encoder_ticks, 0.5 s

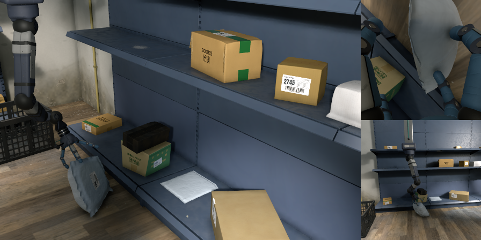R joints -52 -26 83 58 -56 -79, 147 -103 248, 24 -45 -86, 21 89 -41, 109, tips 0 -80 147, 66 0 147, 0 45 146, -115 0 128. Torso joints 12. Base. Camera -454 -1889 1217, 53 76 -38, 82 -57 1
1457,1756,2989,2706,1408,1154,109,0,-80,147,66,0,147,0,45,146,-115,0,128,12,0,0,2048

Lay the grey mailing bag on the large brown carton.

1794,1750,3056,2559,1490,951,108,0,-80,147,64,0,147,0,44,146,-115,0,129,12,0,0,2048
